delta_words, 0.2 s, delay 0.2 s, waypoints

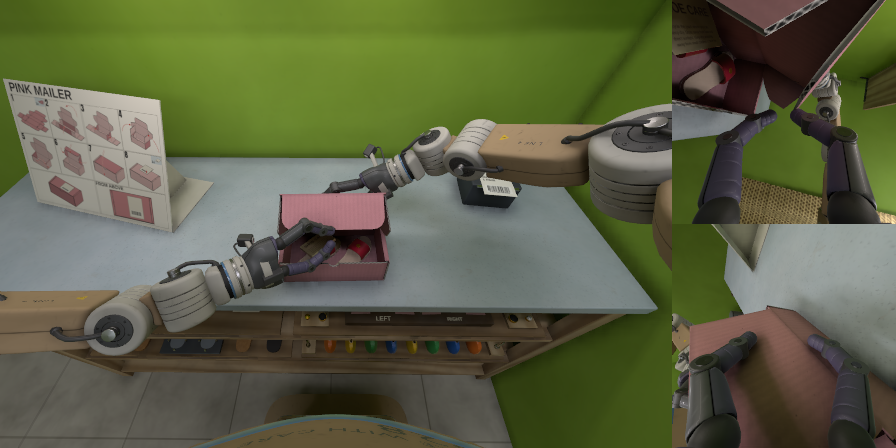R -10 429 403, -82 56 -6, 51 79 34, 60, tips 0 -40 146, 0 36 147. L -14 387 287, 83 14 54, 0 -97 25, 15, tips 0 16 145, 0 -16 146. Base. Head 0 50. Camera 532, 0 77 64, 100 0 0

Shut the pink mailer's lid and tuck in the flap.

R down 4 near 2 tipaway 0 open 1t500500500i500502500 L left 2 down 4 away 8 tipnear 8 open 8t500505501i500497500 B500500500
